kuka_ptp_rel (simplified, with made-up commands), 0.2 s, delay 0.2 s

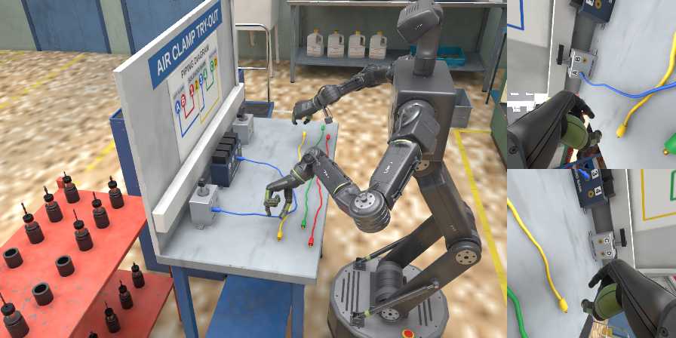R joints 38 60 -56 128 15 -84 32, 451 -307 85, 17 -54 -82, 96 29 1, 14, tips 15 26 124, 15 67 125, 7 43 74, -10 40 66, -21 39 59. L joints 44 62 -63 127 17 -89 40, 442 332 85, 7 56 -82, -99 14 1, 14, tips 15 -26 124, 15 -67 125, 6 -43 74, -10 -40 66, -22 -39 59. Torso joints 467. Base. Camera 222 1417 996, 21 -81 -55, -97 -23 -4

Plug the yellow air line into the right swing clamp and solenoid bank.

R: PTP_REL {A1 -0.65, A2 -1.13, A3 0.08, A4 -1.04, A5 -1.15, A6 -2.42, A7 2.49}
R: GRIP(13.9)
L: PTP_REL {A1 -0.38, A2 -2.22, A3 -0.31, A4 -1.42, A5 -1.44, A6 -3.64, A7 2.38}
L: GRIP(13.8)
